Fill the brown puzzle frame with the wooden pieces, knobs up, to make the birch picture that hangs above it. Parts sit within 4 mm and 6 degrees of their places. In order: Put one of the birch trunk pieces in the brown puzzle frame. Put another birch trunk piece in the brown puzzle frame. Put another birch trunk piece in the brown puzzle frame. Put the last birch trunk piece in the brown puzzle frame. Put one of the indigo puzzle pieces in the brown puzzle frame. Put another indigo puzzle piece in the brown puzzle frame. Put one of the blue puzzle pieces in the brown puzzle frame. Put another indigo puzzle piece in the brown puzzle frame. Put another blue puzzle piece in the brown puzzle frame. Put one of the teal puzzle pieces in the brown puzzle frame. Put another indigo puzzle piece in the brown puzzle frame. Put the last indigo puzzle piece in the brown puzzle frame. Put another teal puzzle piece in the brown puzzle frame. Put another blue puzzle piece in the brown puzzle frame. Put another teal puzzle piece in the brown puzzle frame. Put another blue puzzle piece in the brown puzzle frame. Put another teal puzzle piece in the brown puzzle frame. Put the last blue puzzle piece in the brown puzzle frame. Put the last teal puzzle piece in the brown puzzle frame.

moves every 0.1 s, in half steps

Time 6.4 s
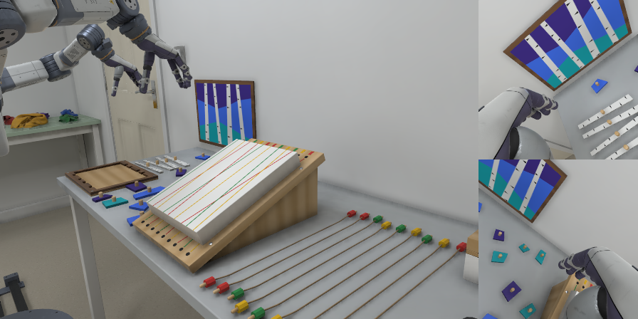C517 R446524508500600500578500563096t515488623i521606624m504606625r487607622l472604602e392485418 L395533597500600500422500437096t515512623i521394624m504394625r487393622l472396602e313508632

hold
B500497498
B500489492
B500478484
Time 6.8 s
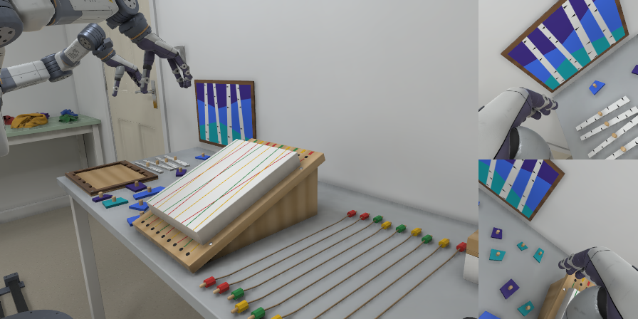C517 R448523504500600500578500562096t515488623i521606624m504606625r487607622l472604602e392485416 L397533594500600499421500438096t515512623i521394624m504394625r487393622l472396602e315508631

B500467475
B501457468
B502449462
B504441457
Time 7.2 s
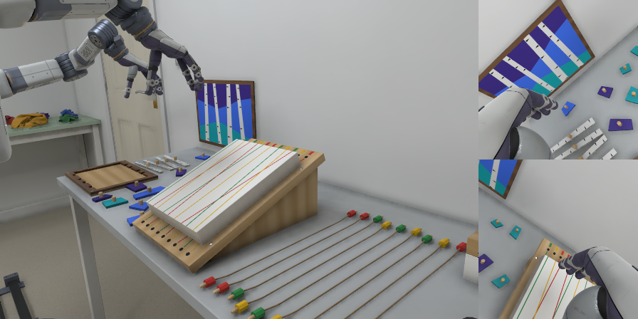C517 R457524478500600500583500555096t515488623i521606624m504606625r487607622l472604602e394485394 L415533572500600500416500445096t515512623i521394624m504394625r487393622l472396602e337508615

B506437454
B509434451
B511433450
B513433450
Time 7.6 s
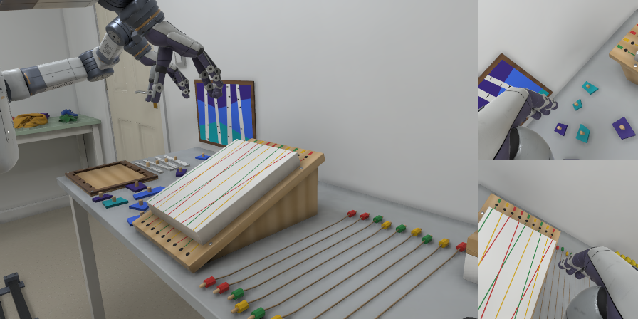C517 R473524428500600500591500541096t515488623i521606624m504606625r487607622l472604602e397485360 L446533527500600500409500459096t515512623i521394624m504394625r487393622l472396602e372508586

B515438453
B517443456
B516450461
B515457467
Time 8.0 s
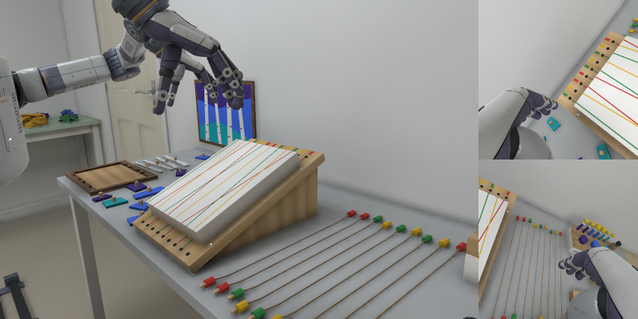C517 R483524390500600500596500529096t515488623i521606624m504606625r487607622l472604602e398485330 L469534492500600500404500471096t515512623i521394624m504394625r487393622l472396602e403508558

B513467473
B510476480
B506487489
hold
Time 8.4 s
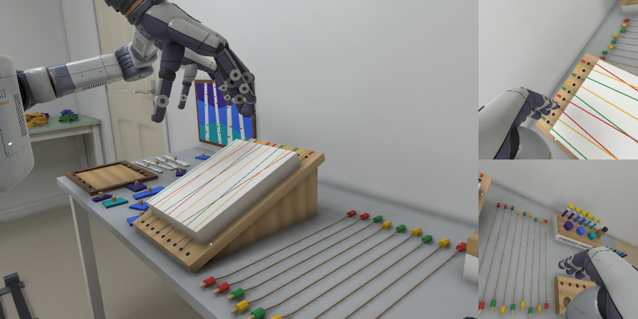C517 R486524375500600501597500524096t515488623i521606624m504606625r487607622l472604602e398485317 L477533477500600500403500476096t515512623i521394624m504394625r487393622l472396602e417508545

hold
hold
hold
hold
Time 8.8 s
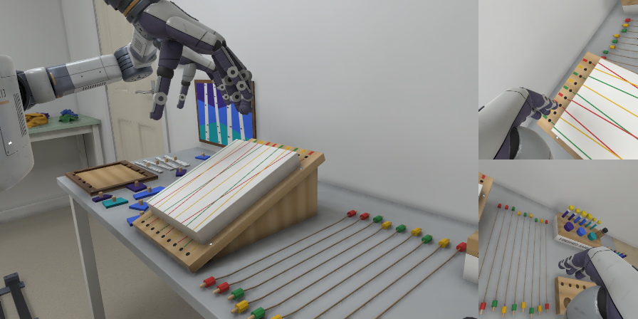C517 R485524376500600500597500525096t515488623i521606624m504606625r487607622l472604602e398485318 L476533479500600500403500476096t515512623i521394624m504394625r487393622l472396602e417508545

hold
hold
hold
hold
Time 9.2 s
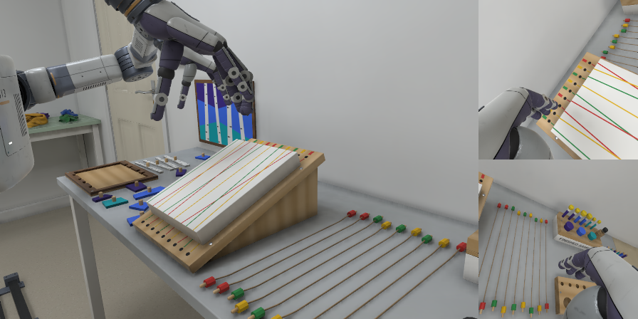C517 R486524376500600500597500525096t515488623i521606624m504606625r487607622l472604602e398485318 L476533479500600500403500476096t515512623i521394624m504394625r487393622l472396602e417508545

Li501500500r500505501
Lm501500500r500528499l501515506
Li502500500m502500500r501560478l505546502
Li502500500r502560452l507564478
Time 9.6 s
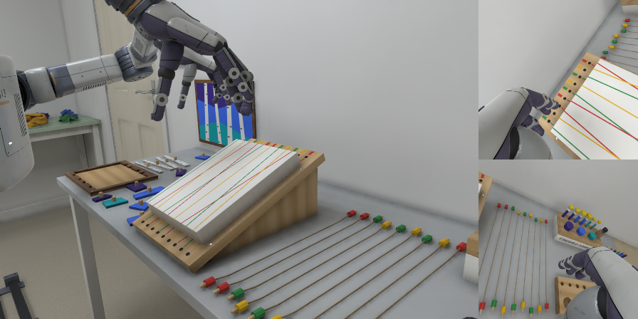C517 R486524376500600500597500525096t515488623i521606624m504606625r487607622l472604602e398485318 L476533479500600500403500476096t515512623i523395624m505394625r486439613l474426609e417508545

Lr504537447l506549454
Ll503521458
Lr500500487l500502477
Ll500499493
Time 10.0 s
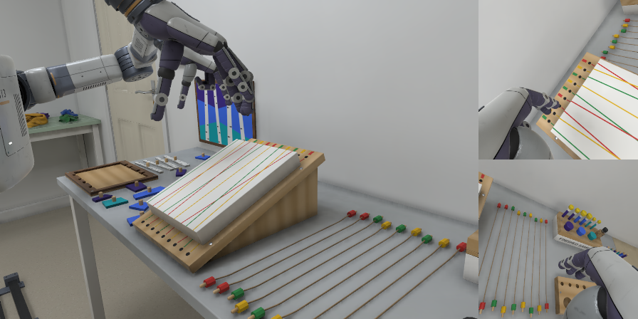C517 R486524376500600500597500525096t515488623i521606624m504606625r487607622l472604602e398485318 L476533478500600500403500476096t515512623i524395624m506394625r490460567l478462563e417508545

L498500506t500491501i500512501m500510500r500499499l501499496
L492500523t500488501i500515501m500512500
L482502549t500486501i500514500m500512500
L469504586500498500500t500488500i500511500m500512500
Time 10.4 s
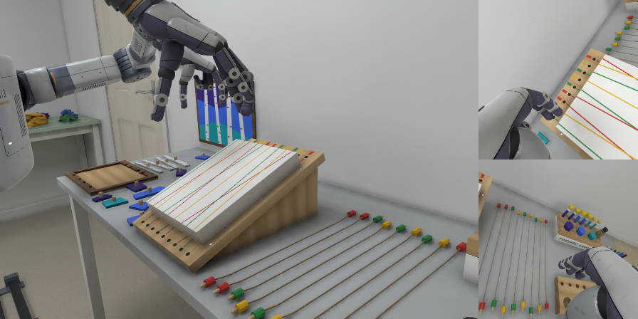C517 R486524376500600500597500525096t515488623i521606624m504606625r487607622l472604602e398485318 L475533483500600500403500476079t515501624i524409625m506405625r490460566l479461560e415509549

L459510613t500487500i500512500m500512500
L452514625500496500500t500487500i500513500m500512500e411520593
L452520625t500488500i500512500m500512500
L453524623t500489500i500512500m500512500
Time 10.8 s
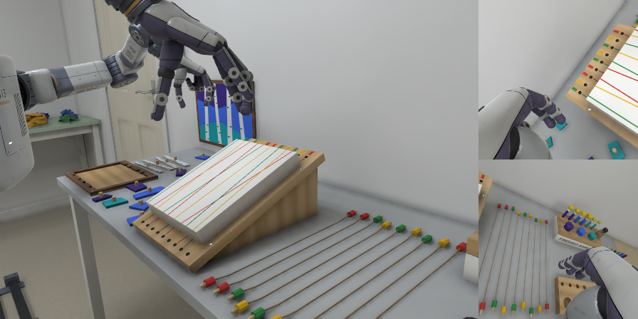C517 R486524376500600500597500525096t515488623i521606624m504606625r487607622l472604602e398485318 L466536506500600500403500474050t515486624i524423625m506419625r490460566l479461559e399513566

L453530623500498500500t500491500i500505500m500512500
L455534624t500491500i500505500m500505500
L455540624500498500500t500497500i500503500m500505500
L453546623501498503500t500497500m500503500e376520542
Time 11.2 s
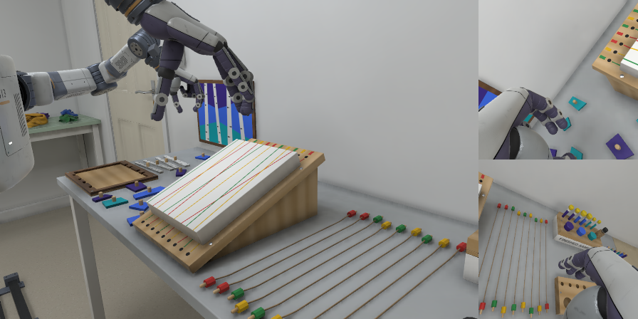C517 R486524376500600500597500525096t515488623i521606624m504606625r487607622l472604602e398485318 L456544534500600500404500473030t515476624i524432625m506430625r490460566l479461559e376520579

L453550623501496503500e375514533
L453554623500496500500t501489498i499505499m500505498r500500498l500500499
L453562623t500498500i500501500m500501500r500500499l500501500
L455566624500498500500l500500501
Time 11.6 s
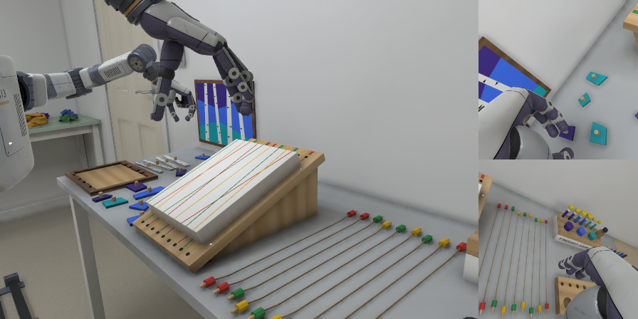C517 R486524376500600500597500525096t515488623i521606624m504606625r487607622l472604602e398485318 L447555558500600500404500471021t516471624i523435625m506434625r490460565l479461559e352523584

L454572626r500500501l500500501
L453576623500498500500i500499500
L452582625500496500500i500499500
L453586623
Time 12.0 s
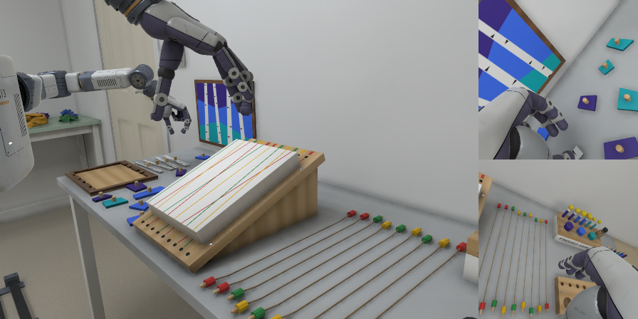C517 R486524376500600500597500525096t515488623i521606624m504606625r487607622l472604602e398485318 L439569580500600499405499470025t515473624i523433625m506433625r490460566l479461560e334523583

L455590622
L453596623503498499500
L457594612503496499500
L467582584
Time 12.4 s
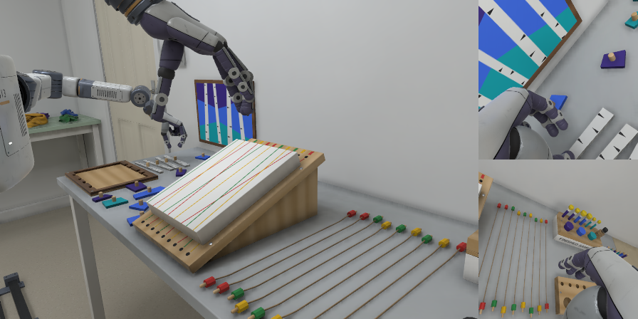C517 R486524376500600500597500525096t515488623i521606624m504606625r487607622l472604602e398485318 L430589606500600500405500468026t515473624i523433625m506433625r490460566l479461560e328522582

L481560553
L494532523
hold
hold
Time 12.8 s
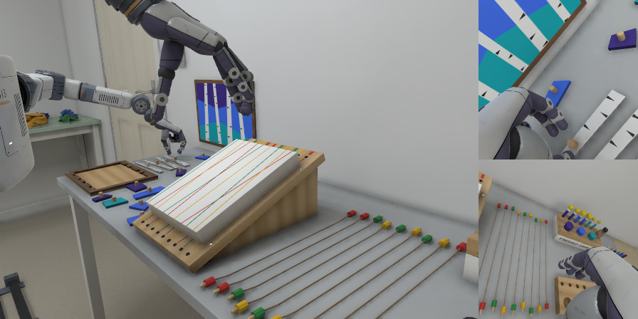C517 R486524376500600500597500525096t515488623i521606624m504606625r487607622l472604602e398485318 L428595611500600500405500467026t515473624i523433625m506433625r490460566l479461560e329523583

hold
hold
L500514500t500496500i500504500m500504500
L501526498t500495500i500505500m500505500
L501532498t500495500i500505500m500505500
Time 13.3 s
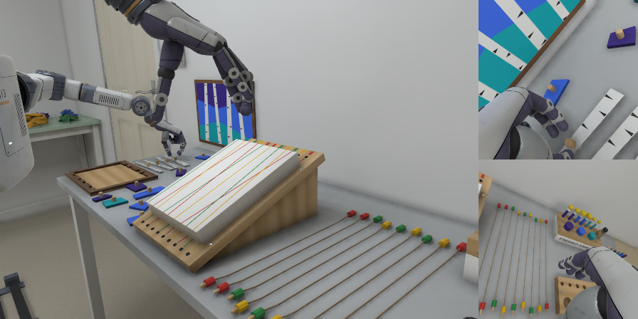C517 R486524376500600500597500525096t515488623i521606624m504606625r487607622l472604602e398485318 L428597611500600500405500467020t515471624i524436625m506436625r490460566l479461560e330523583

L501524498t500498500i500501500m500501500
L500514500t500498500i500501500m500501500r500500499l500500499
Li500501500m500501500
hold
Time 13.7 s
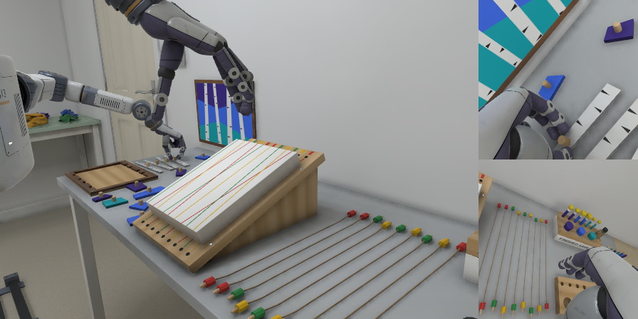C517 R486524376500600500597500525096t515488623i521606624m504606625r487607622l472604602e398485318 L428601611500600500405500467016t515468625i524438625m506438625r490460566l479461560e331524583

Lt500498500
Lt500499500i500501500m501501500r500500501l500500501
Lt500495500i500505500m501505500
Lt500495500
Lt500495500i500505500m500505500
Lt499500500i500506500m500506500
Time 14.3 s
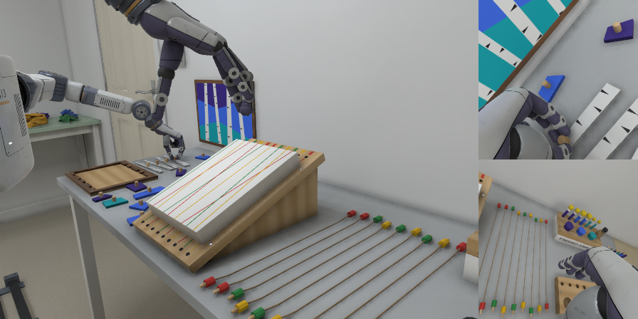C517 R486524376500600500597500525096t515488623i521606624m504606625r487607622l472604602e398485318 L428601611500600500405500467006t515464625i524442626m507443626r490460566l478461560e331524583

Lt500497499i500502499m499502499r500500499l501500499
Ll501500498
L500488500r500500498
L500466500
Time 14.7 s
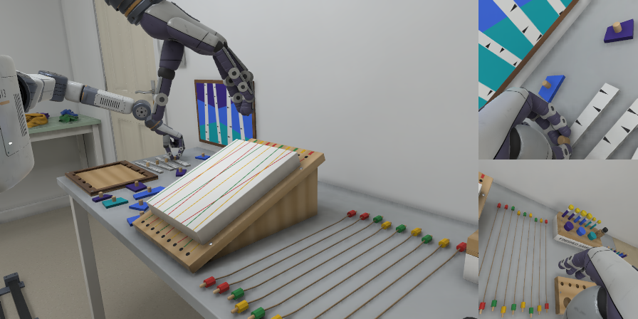C517 R486524376500600500597500525096t515488623i521606624m504606625r487607622l472604602e398485318 L428600611500600500405500467005t515464625i524443625m506444625r490460565l479461559e331524583

L500450500
L501452498
L500468500
hold
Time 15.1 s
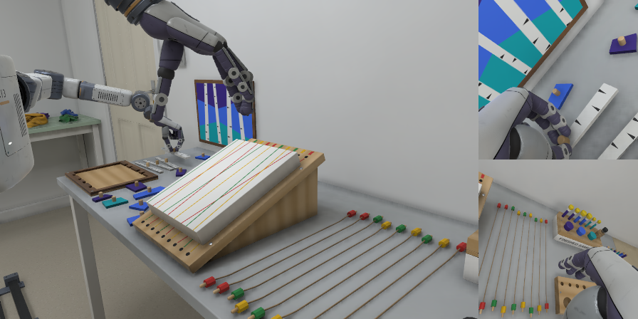C517 R486524376500600500597500525096t515488623i521606624m504606625r487607622l472604602e398485318 L428591611500600501405500467005t515464625i524443625m506444625r490460564l479461558e328522582

hold
hold
hold
L487500484498514499500
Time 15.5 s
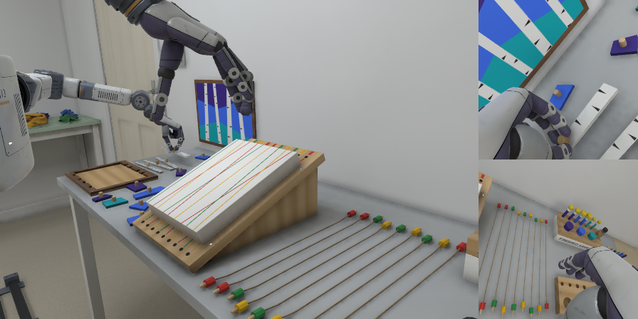C517 R486524376500600500597500525096t515488623i521606624m504606625r487607622l472604602e398485318 L428591611500600500405500468005t515464625i524443625m506444625r490460564l479461558e328522582

L469500468498530499500
L444500443500554500500e450484486
L426500424500574500500e440484483
L413498406497588501500e440484478
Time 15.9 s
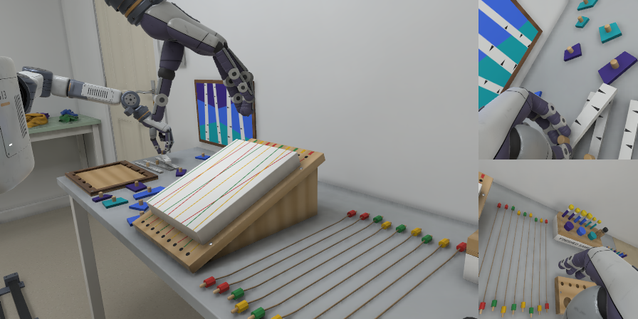C517 R486524376500600500597500525096t515488623i521606624m504606625r487607622l472604602e398485318 L417591599500600500400500507005t515464625i524443625m506444625r490460564l479461558e320520580

L405498397497596501500e442486477
L400500393497600501500e451490478
L400500393497602501500e458494480
L400500393497602501500e466498483
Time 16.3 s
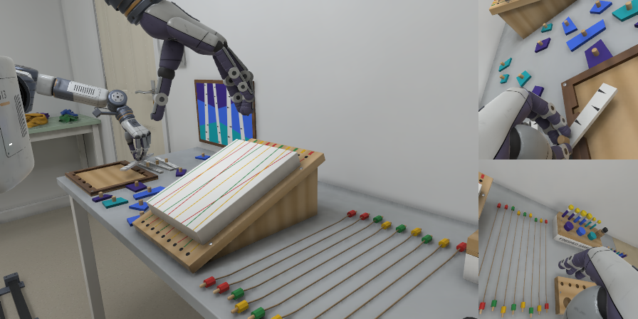C517 R486524376500600500597500525096t515488623i521606624m504606625r487607622l472604602e398485318 L397591578499600500426499568005t515464625i524443625m506444625r490460564l479461558e309517576

L400500393497602503500
L418504415497584503500
L440508438497562503500
L467508467499534502500
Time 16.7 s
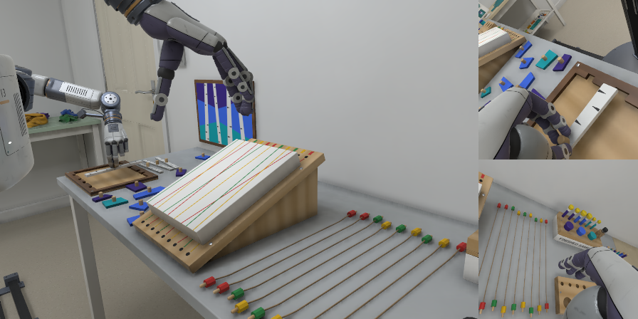C517 R486524376500600500597500525096t515488623i521606624m504606625r487607622l472604602e398485318 L383592563499600500470500595005t515464625i524443625m506444625r490460564l479461558e305516573

L488504487499514502500
L496502499
hold
hold
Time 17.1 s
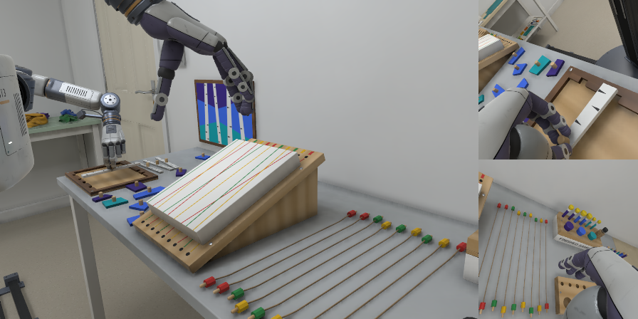C517 R486524376500600500597500525096t515488623i521606624m504606625r487607622l472604602e398485318 L382592562498600500473500596005t515464625i524443625m506444625r490460564l479461558e305516573

hold
L501514496513500505500
L504526495523502508500
L505524493519502507500
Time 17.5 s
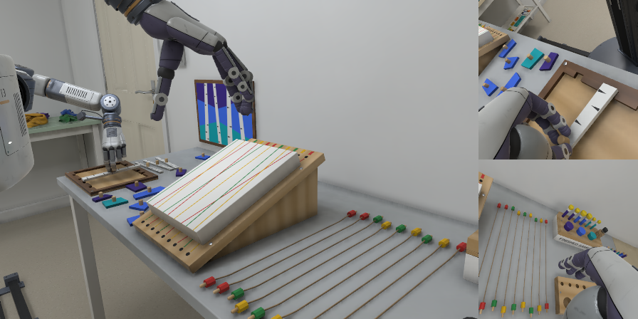C517 R486524376500600500597500525096t515488623i521606624m504606625r487607622l472604602e398485318 L382596562495599509473490596005t515464625i524443625m506444625r490460564l479461558e306516574

L503512497
L501506498499500497500
L501504498495500496500
L498504499496498501500
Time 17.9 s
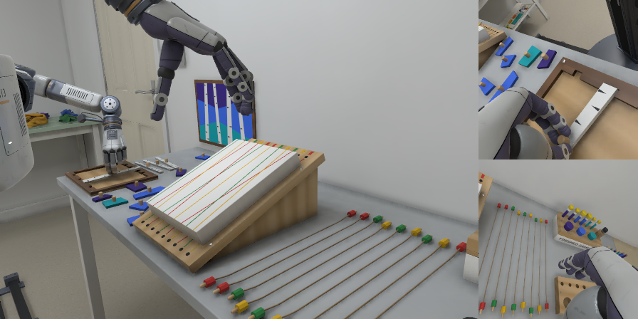C517 R486524376500600500597500525096t515488623i521606624m504606625r487607622l472604602e398485318 L382597561496600509473490596005t515464625i524443625m506444625r490460564l479461558e307516574

L496504501496498505500
L497506501495500507500
L502506501492502505500
L502504501491502501500
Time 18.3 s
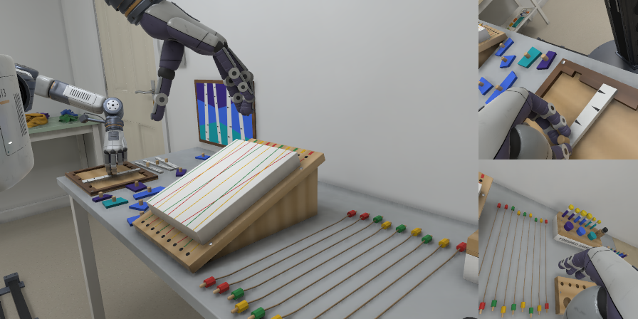C517 R486524376500600500597500525096t515488623i521606624m504606625r487607622l472604602e398485318 L382598561492600504474493596005t515464625i524443625m506444625r490460564l479461558e309516576

L502504501491502497500
L499506504492500493500
L498508506495498492500
hold
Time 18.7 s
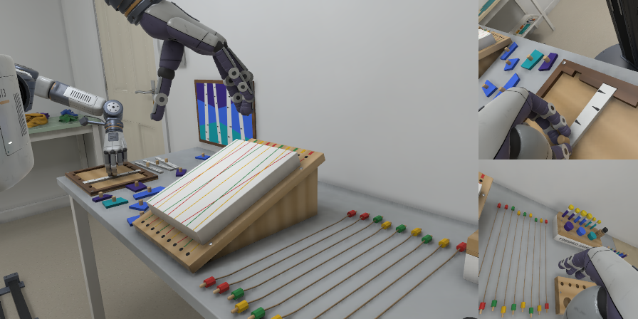C517 R486524376500600500597500525096t515488623i521606624m504606625r487607622l472604602e398485318 L382599562496600500473499596005t515464625i524443625m506444625r490460564l479461558e309517575

hold
hold
L500502500t500499500i500501500m501500500
Lt499500500i500501500m500501500
L500500500t500502500i500498500m500498500
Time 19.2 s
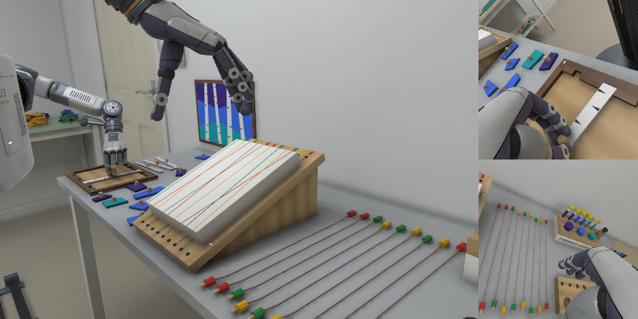C517 R486524376500600500597500525096t515488623i521606624m504606625r487607622l472604602e398485318 L382599562497600500473499596006t515464625i524443625m506444625r490460564l479461558e309517575

L500494500t500504500i500495500m499495500
L500476500t500511500i501489500m500488500r500500501
L502458501500498500500t500509500i500491500m500490500l500500501
L505464508500488500500
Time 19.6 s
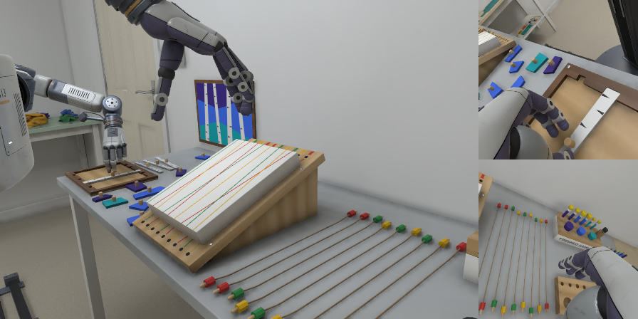C517 R486524376500600500597500525096t515488623i521606624m504606625r487607622l472604602e398485318 L382594562497600500472499596025t515473625i525433625m506433625r490460565l479461559e307516574

L514480520500472500500r500500501l500500501
L529494538501448498500
L541498556501426498500
L546500566501412498500
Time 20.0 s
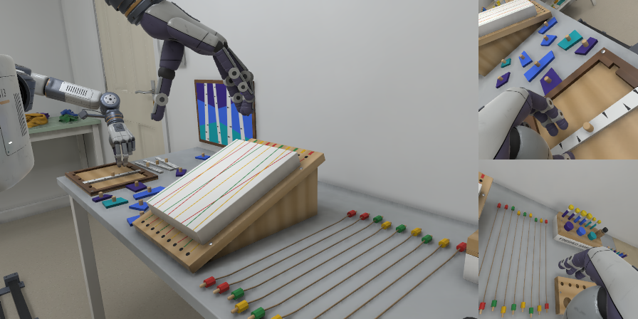C517 R486524376500600500597500525096t515488623i521606624m504606625r487607622l472604602e398485318 L388592570497600499438499578027t515474625i524433625m506432625r490460566l479461559e305515573

L548500567501410498500t500499500e486494491
L549500565503410497500e491494495
L549500565503410497500
L546498561503414497500
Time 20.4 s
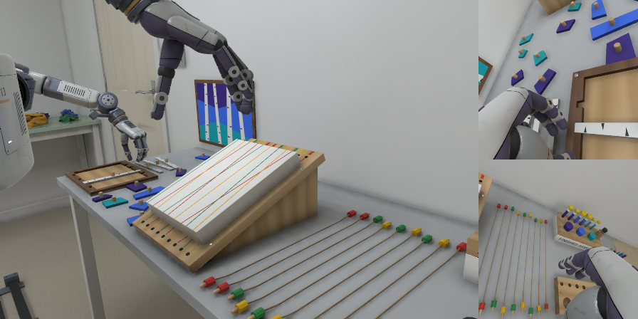C517 R486524376500600500597500525096t515488623i521606624m504606625r487607622l472604602e398484318 L398592583499600499404500528026t515473625i524433625m506432625r490460566l479461559e303513572

L541502557503420499500
L536506547503434499500e532468512
L528514534503452499500e536472513
L519516518503472499500e526486510
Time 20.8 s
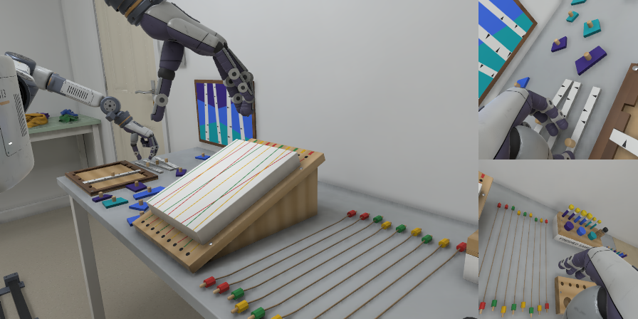C517 R486524376500600500597500525096t515488623i521606624m504606625r487607622l472604602e398485318 L404594591500600499401500487026t515473625i524433625m506432625r490460566l479461559e309508574

Le509500505
L501502503
hold
hold
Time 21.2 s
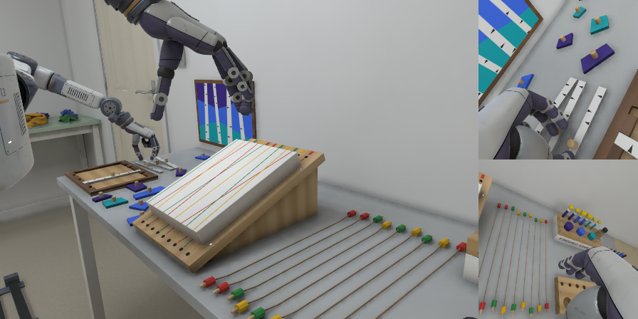C517 R486524376500600500597500525096t515488623i521606624m504606625r487607622l472604602e398484318 L405595592500600500401500485026t515473625i524433625m506432625r490460566l479461559e310508575

L501500498500498500500
hold
L500500500
hold
L500504500t500494500i500505500m500505500
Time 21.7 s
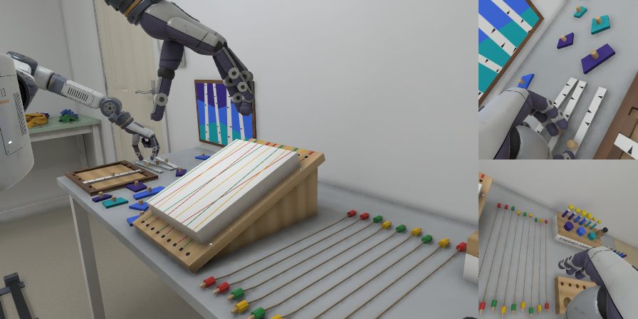C517 R486524376500600500597500525096t515488623i521606624m504606625r487607622l472604602e398485318 L405595592500600500401500484026t515473625i524433625m506432625r490460566l479461559e310508575

L500516500
L500528500t500494500m500505500
L500530500t500498499i499501500m500501500
L499524502t500498499i499501500m500501500r500500499l500500499
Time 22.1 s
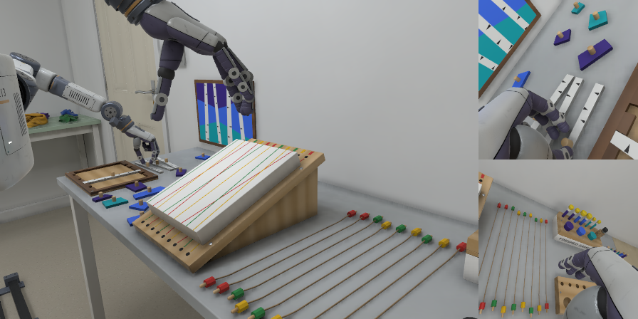C517 R486524376500600500597500525096t515488623i521606624m504606625r487607622l472604602e398484318 L405599592500600500401500484015t515467625i524437625m506437625r490460566l479461559e312509576

Lt500500499r500500501l500500501
L500504500t500498500i500501500r499500500l500500499
Lr500500499
hold
Lm500501500
Lt500496500i500505500m500505500r500500501l500500501
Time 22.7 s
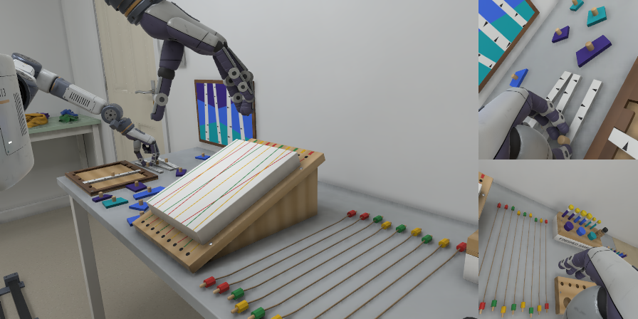C517 R486524376500600500597500525096t515488623i521606624m504606625r487607622l472604602e398484318 L405601592500600500401500484012t515465624i523438625m506438625r490460564l479461558e312509576

hold
Li500505500m500505500
Lt500501500i500501500m500505500
Lm500503500
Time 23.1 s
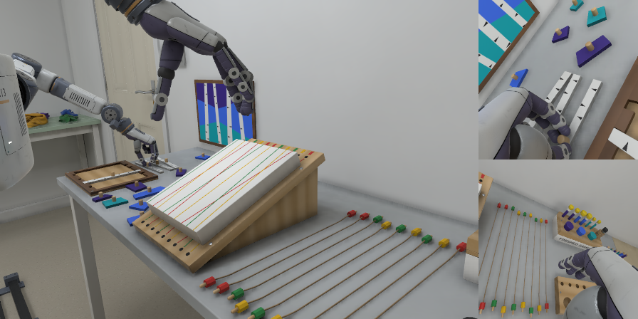C517 R486524376500600500597500525096t515488623i521606624m504606625r487607622l472604602e398484318 L405601592500600500401500484006t515463625i524442626m506443626r490460566l478461559e312509576

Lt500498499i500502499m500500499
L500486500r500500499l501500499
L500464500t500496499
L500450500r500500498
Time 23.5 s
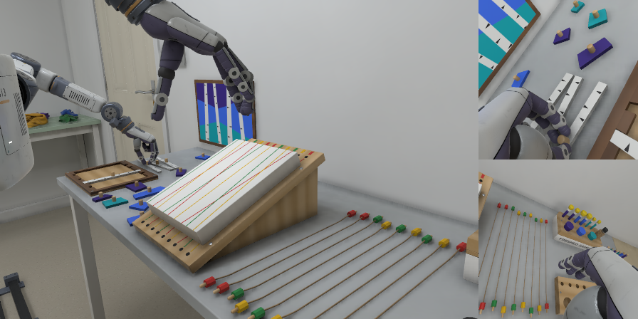C517 R486524376500600500597500525096t515488623i521606624m504606625r487607622l472604602e398484318 L405598592500600500401500484006t515463624i524443625m506443625r490460565l479461559e311509576

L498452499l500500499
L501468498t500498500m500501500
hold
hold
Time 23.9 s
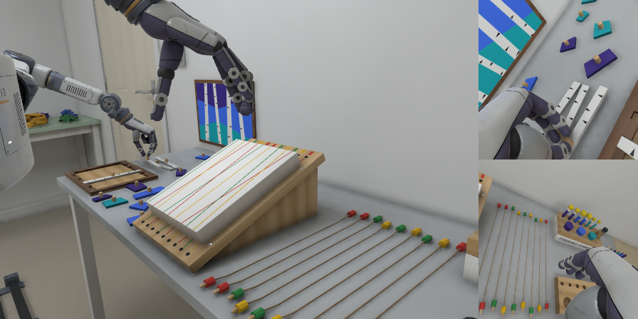C517 R486524376500600500597500525096t515488623i521606624m504606625r487607622l472604602e398484318 L405591592500600500401500484003t515462624i524443625m506443625r490460564l479461558e309507574

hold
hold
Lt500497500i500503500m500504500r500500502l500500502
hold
